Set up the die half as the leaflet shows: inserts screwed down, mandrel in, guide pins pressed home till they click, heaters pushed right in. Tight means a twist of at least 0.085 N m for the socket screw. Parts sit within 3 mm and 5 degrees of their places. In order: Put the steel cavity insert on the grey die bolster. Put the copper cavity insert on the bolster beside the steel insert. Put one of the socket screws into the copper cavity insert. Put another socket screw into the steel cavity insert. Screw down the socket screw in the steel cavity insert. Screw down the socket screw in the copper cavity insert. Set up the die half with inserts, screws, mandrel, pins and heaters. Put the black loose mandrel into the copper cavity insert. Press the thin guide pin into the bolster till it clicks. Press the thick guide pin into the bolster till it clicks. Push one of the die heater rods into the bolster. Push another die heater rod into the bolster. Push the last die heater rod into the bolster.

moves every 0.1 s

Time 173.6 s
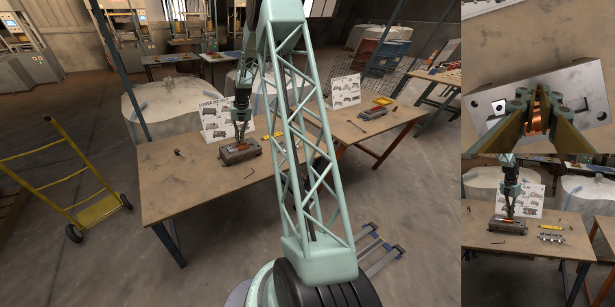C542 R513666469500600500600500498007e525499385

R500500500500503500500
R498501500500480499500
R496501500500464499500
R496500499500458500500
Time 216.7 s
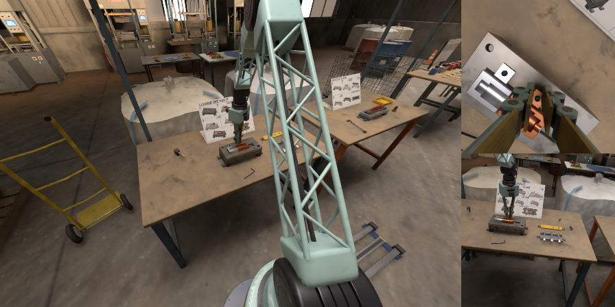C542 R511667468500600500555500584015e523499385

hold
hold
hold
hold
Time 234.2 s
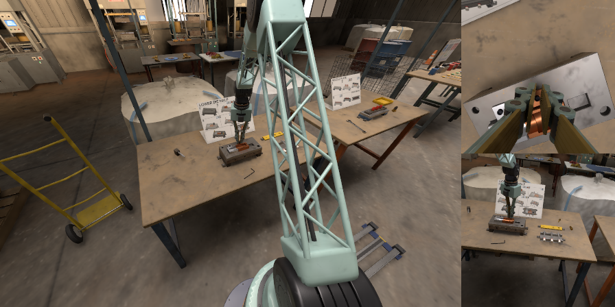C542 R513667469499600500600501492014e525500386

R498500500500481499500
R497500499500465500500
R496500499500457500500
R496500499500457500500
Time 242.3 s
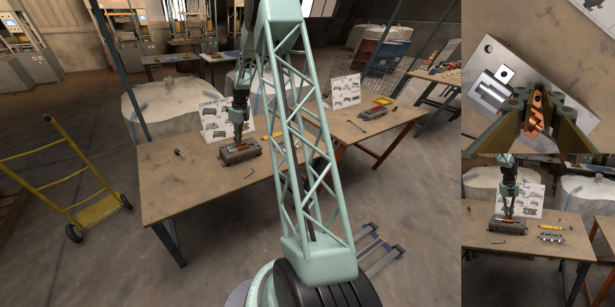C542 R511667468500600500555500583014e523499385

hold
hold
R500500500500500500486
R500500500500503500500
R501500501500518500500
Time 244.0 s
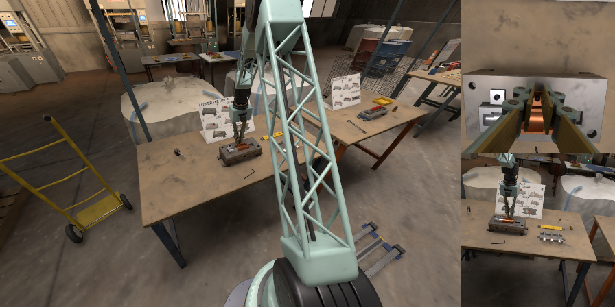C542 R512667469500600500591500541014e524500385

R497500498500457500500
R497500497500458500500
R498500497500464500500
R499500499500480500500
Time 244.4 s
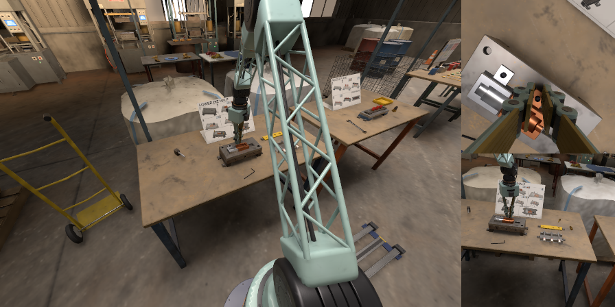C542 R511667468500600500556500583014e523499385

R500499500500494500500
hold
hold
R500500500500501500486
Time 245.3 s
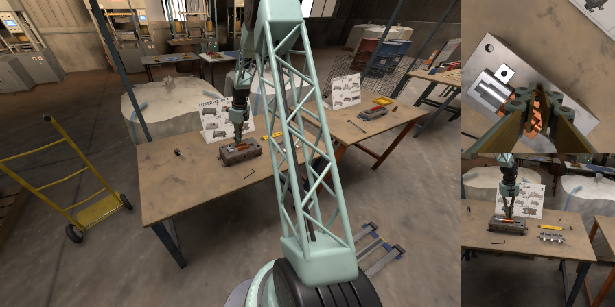C542 R511667468500600500555500583008e523499385

R500500500500505500500
R501500501500518500500
R502500502500530500500
R503500502500535500500
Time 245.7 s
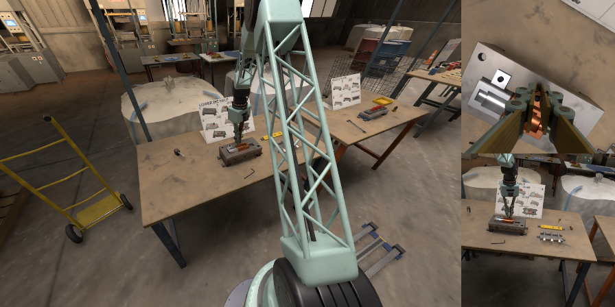C542 R511667468500600500573500568008e524500385

R503500501500535500500
R503500501501534500500
R502501501500529499510
R501501500500517499506
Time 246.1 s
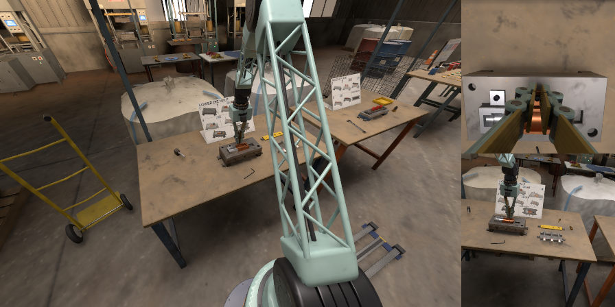C542 R512667469500600500596500527008e524500386

R500501500500501500500
R499499499500483500500
R497500499500470500500
R496500499500465500500
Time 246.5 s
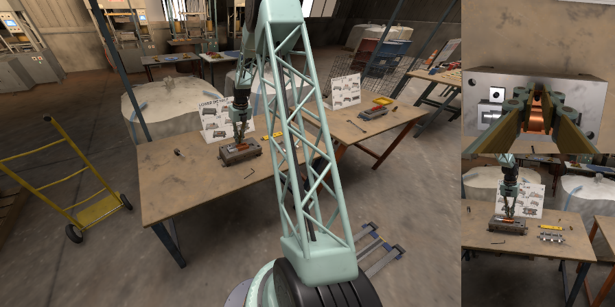C542 R512667468500600500590500544014e524500385

R497500498501465500500
R498500498500465500500
R498500498500470500500
R499500499500484500500
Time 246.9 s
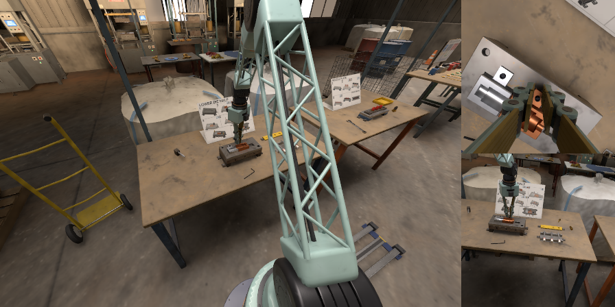C542 R511667468500600500558500581014e523499385

hold
R500500500500500500500
hold
hold
R497493498
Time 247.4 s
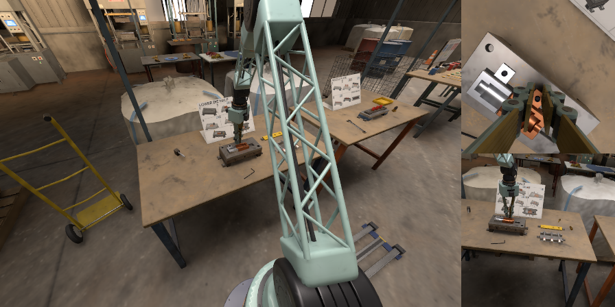C542 R511667468500600500555500584014e523499385

R493487496500500500503
R482488491
R472496488
R468501486
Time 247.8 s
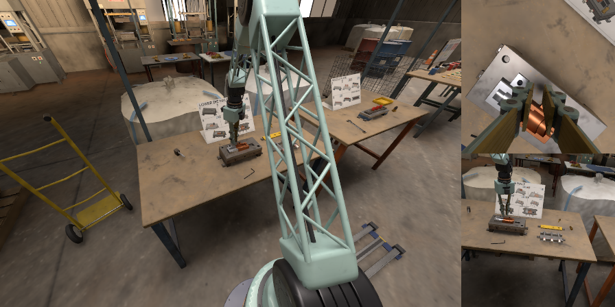C542 R502664464500600501555499584017e519496381

R473500486
R481502490
R489506495
R495508499
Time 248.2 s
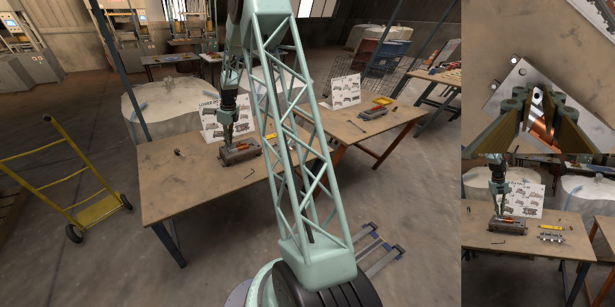C542 R495665460501600501555499584017e514495380

R499507500
R500505500
R501504499
hold
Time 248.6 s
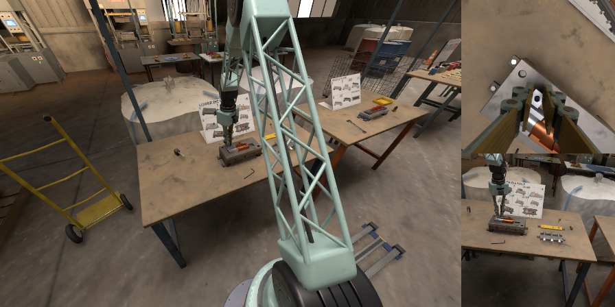C542 R495667460500600500555500584017e513497381

hold
hold
R500501499500500500483
hold
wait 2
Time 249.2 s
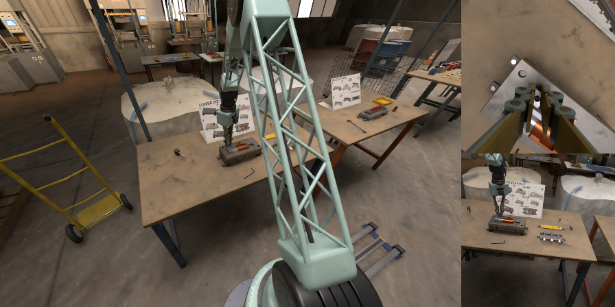C542 R495667460500600501555499584009e513497381

R500500500
hold
R501500500499507500500
R502500501499519500500
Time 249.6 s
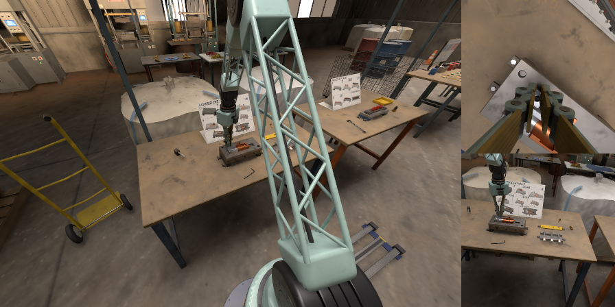C542 R495667460500600500557500582008e513497381

R502500502500529500500
R502500502501532500500
R502500502501532500500
R503500502500531500500
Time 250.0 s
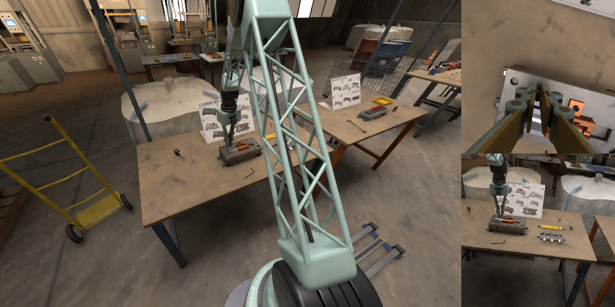C542 R496667461500600500587500550008e514497381

R502501501500524500510
R501501501500513500506
R500501500500498500500
R499501499501482499500
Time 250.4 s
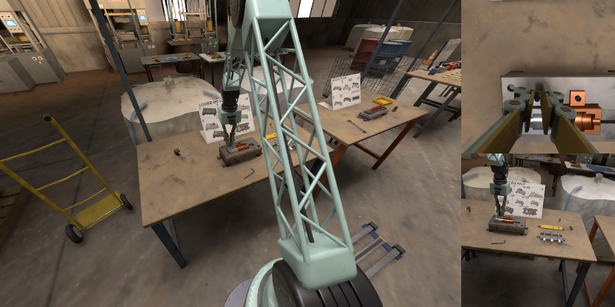C542 R496667461499600499595501532014e515498382

R497500498501472499500
R497499498500468500500
R498500499500468500500
R498500498500468500500
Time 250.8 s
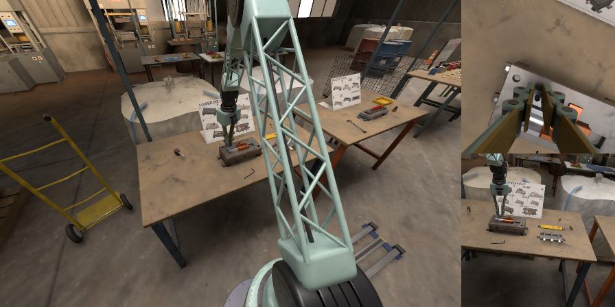C542 R496667460500600500572500569014e514497381

R498500498500475500500
R499500499500488500500
hold
hold
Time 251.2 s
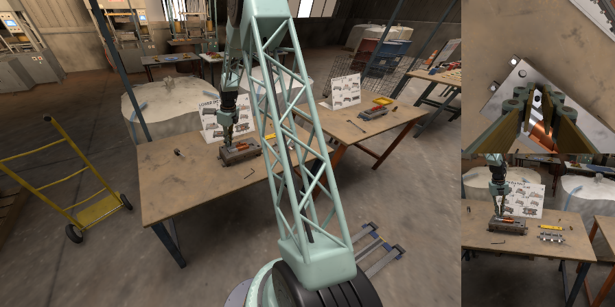C542 R495668460500600500555500584014e513497381

R498489500
R493479500500501500534
R477479500
R460491502499502500500
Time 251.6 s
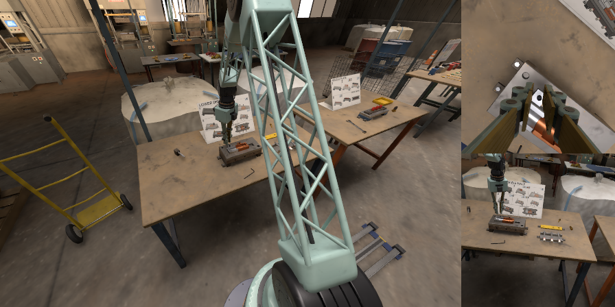C542 R491661460499600501555499583024e512494378

R448502503499503500500
R444504501500503500500
R443505501500503500500
R443506502500503500500
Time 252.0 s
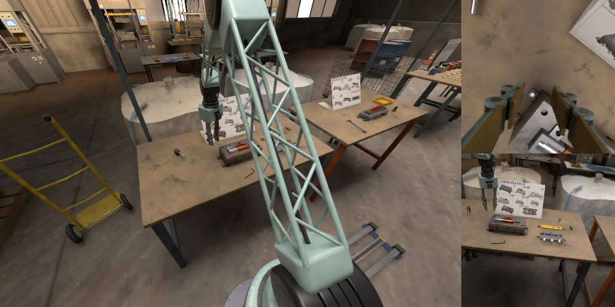C542 R469662461501600500559500581048e499499378

R444506502500503501500
R444505502501503502500
R445505502501503502500
R445505502501503501500
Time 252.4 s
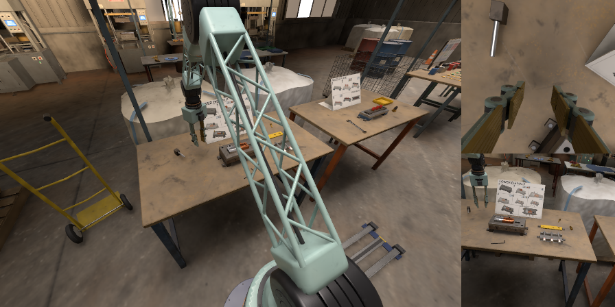C542 R445664462501600500563500578048e485506379

R444506502500503501500
R444506501501503502500
R444505502501503502500
R445505502501502502500
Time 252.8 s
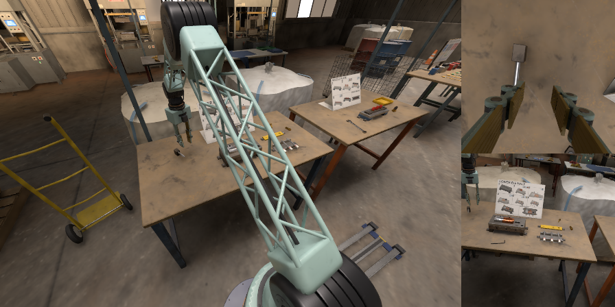C542 R422666462501600500566500575048e471515379

R451510502501502501500
R461514501501502501500
R477517500
R492517501
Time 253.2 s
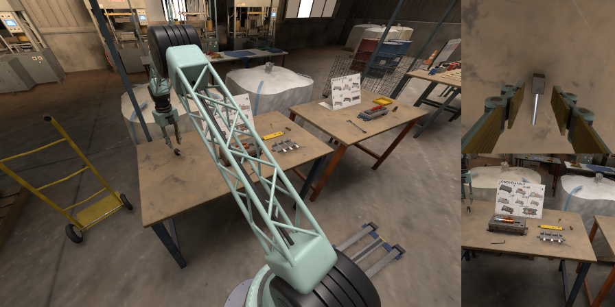C542 R405671462502600499568499573048e461526379

R500511501
hold
hold
R500499500500500501500
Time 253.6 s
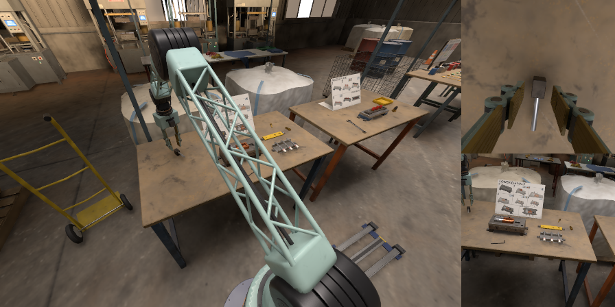C542 R405674463501600500568499573048e461526380

hold
R500501500500500500496
R500508500
R501515500500499500500
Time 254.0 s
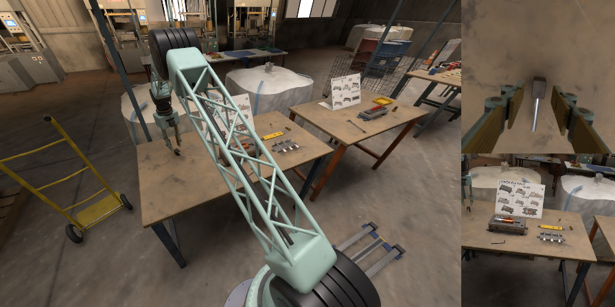C542 R405675463500600500568500573048e461527380

R501518500
R501516500
R500514500
R500512500
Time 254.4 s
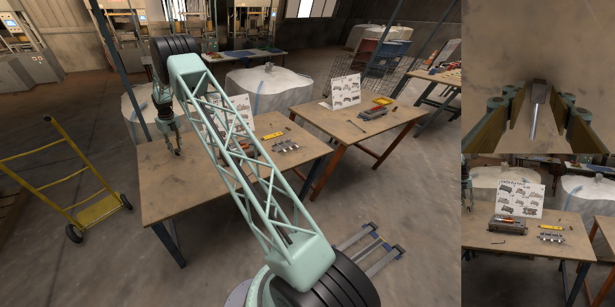C542 R405682463500600500568500574044e460531382

R500507500
R500504500
hold
hold
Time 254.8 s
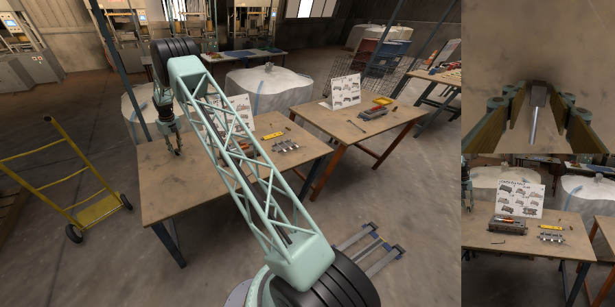C542 R405684463500600500568500574044e459532382

R500499499500500500467
hold
R500500500
hold
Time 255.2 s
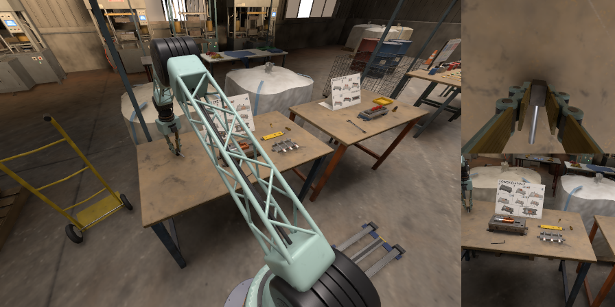C542 R405684462500600500568500574026e459532382

hold
hold
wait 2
R503490500500501500500
R507480500500503500500
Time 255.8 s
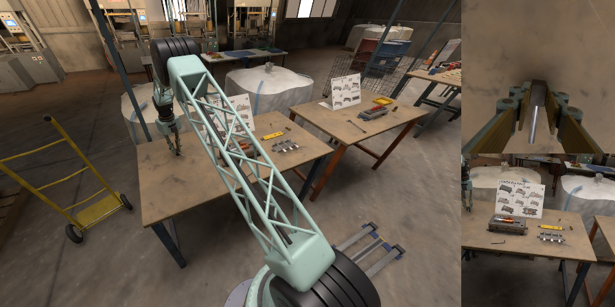C542 R406683462500600500568500573025e460531382

R522475500500509501500
R537477501500516500500
R549482501499521500500
R553482500498523500500
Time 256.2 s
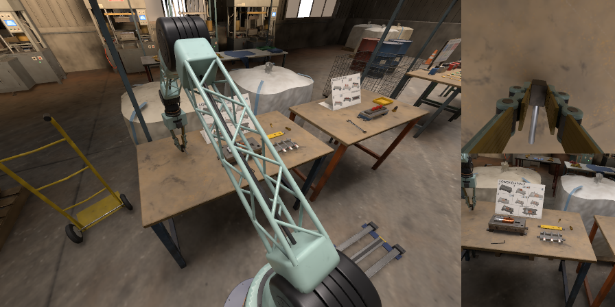C542 R419674463499600501582500558025e469519380

R553484501498523499500
R553485501499523499500
R552485501499523498500
R553485501499523498500
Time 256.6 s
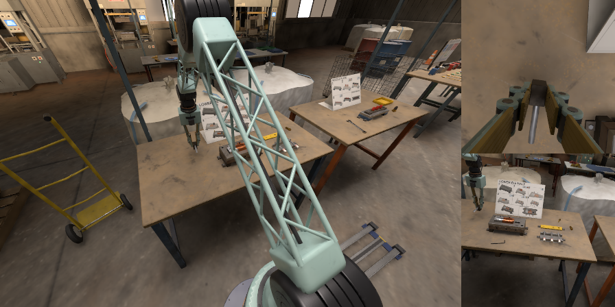C542 R441668463498600501596501527025e483509380

R553485501498522498500
R553484501499523499500
R553484501499523499500
R553484501499523499500
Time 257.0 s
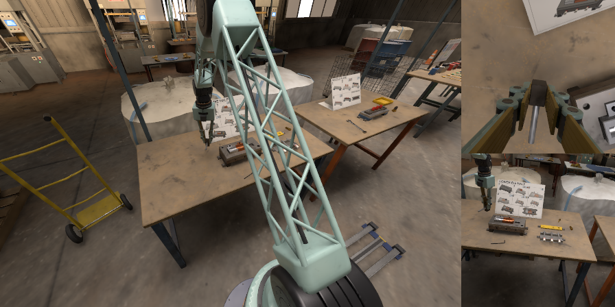C542 R463662463498600501600502494025e496501379

R553485501499523499500
R553485500499523499500
R553485501499522498500
R553485501499523498500
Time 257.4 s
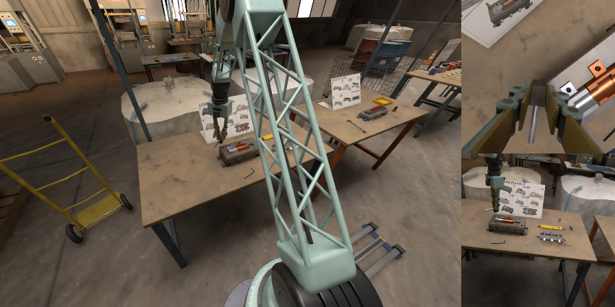C542 R485656464498600501592502461025e510494377

R553485501499523499500
R553485500499523499500
R553485500499523499500
R553486501499523499500
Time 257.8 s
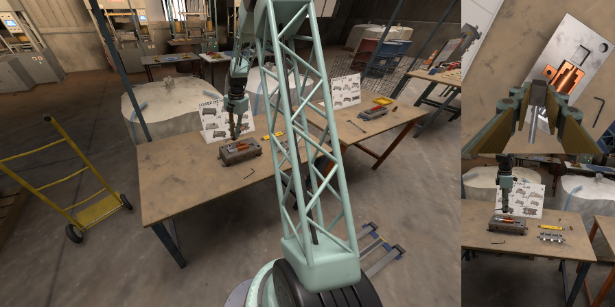C542 R508651464499600501574501432025e523489375

R552486501499522499500
R550491501499521499500
R541503501500518498500
R530516501500513498500
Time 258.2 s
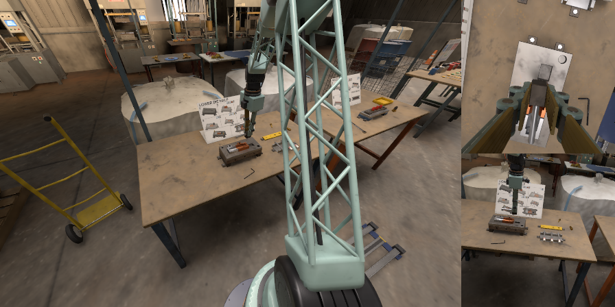C542 R528648464498600500550501413025e534487374

R516526500500507498500
R507530500500503499500
R501526500
R500519500
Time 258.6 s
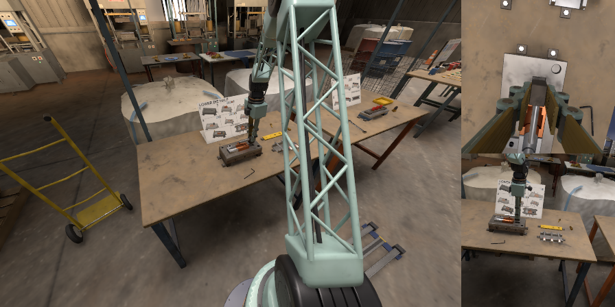C542 R533659464500600500543500410025e537492380

R500509500
R500502500500500500500
hold
hold
R499502499
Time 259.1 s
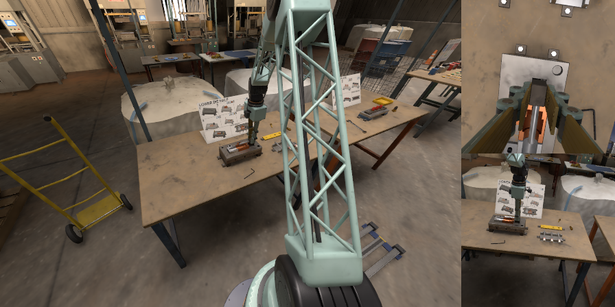C542 R533662464500600500543500410025e536494381

R499505499
R500508500
R500508500
R499507499
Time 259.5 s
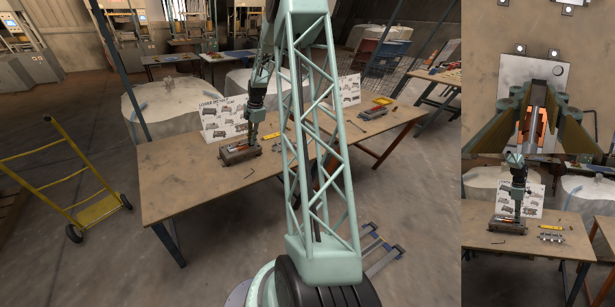C542 R533665464500600500543500410025e536495383

R500507500
hold
R500500500
hold
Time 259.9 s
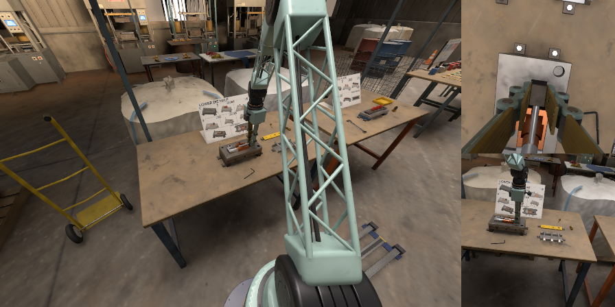C542 R533667464500600500544500410025e536496384

hold
R500501500500500500514
hold
hold
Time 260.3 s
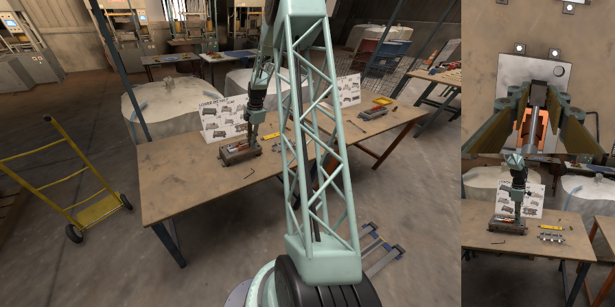C542 R533667464500600500544500410037e536496384

hold
hold
hold
R500488500
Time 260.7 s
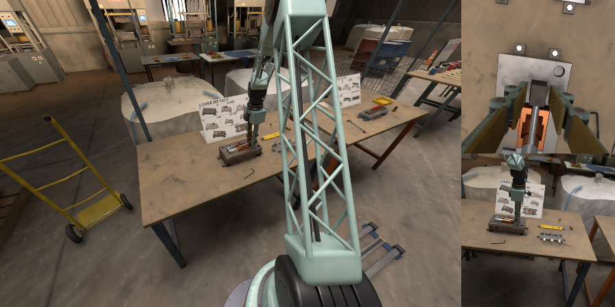C542 R533667464500600500544500410039e536496384

R502477502500499500500
R509470513501495501500
R517476527503489501489
R524490539504485501500
